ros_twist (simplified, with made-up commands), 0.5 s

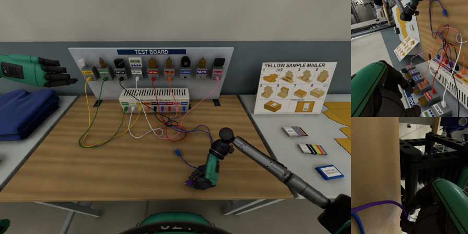R 264 -67 36, -9 79 -61, -98 -16 -6, 2, tips 15 35 124, 16 60 125, 6 44 67, -10 40 60, -21 40 54. L 492 358 349, 83 -27 -49, 34 94 6, 12, tips 16 -28 124, 15 -65 126, 6 -43 74, -10 -40 66, -21 -39 59. Base. Head 0 43. Camera 110 0 567, 69 0 -73, 0 -100 0

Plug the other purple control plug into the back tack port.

right_twist: {linear: {x: -0.001, y: 0.001, z: 0.040}, angular: {x: 0.01, y: 0.00, z: -0.12}}
right_gripper: {position: 0.000}
right_thumb: {thumb_x: 0.001, thumb_y: 0.006, thumb_z: -0.002}
right_index: {index_x: 0.001, index_y: -0.004, index_z: -0.003}
right_middle: {middle_x: 0.000, middle_y: 0.002, middle_z: -0.006}
right_ring: {ring_x: -0.001, ring_y: 0.003, ring_z: -0.005}
right_little: {little_x: -0.002, little_y: 0.001, little_z: -0.005}
left_twist: {linear: {x: 0.000, y: 0.000, z: 0.000}, angular: {x: 0.00, y: 0.00, z: 0.00}}
left_gripper: {position: 0.012}
left_thumb: {thumb_x: 0.000, thumb_y: 0.000, thumb_z: 0.000}
left_index: {index_x: 0.000, index_y: 0.000, index_z: 0.000}
left_middle: {middle_x: 0.000, middle_y: 0.000, middle_z: 0.000}
left_ring: {ring_x: 0.000, ring_y: 0.000, ring_z: 0.000}
left_little: {little_x: 0.000, little_y: 0.000, little_z: 0.000}
cmd_vel: {linear: {x: 0.000, y: 0.000}, angular: {z: 0.000}}
head: {pan: 0.00, tilt: 0.00}
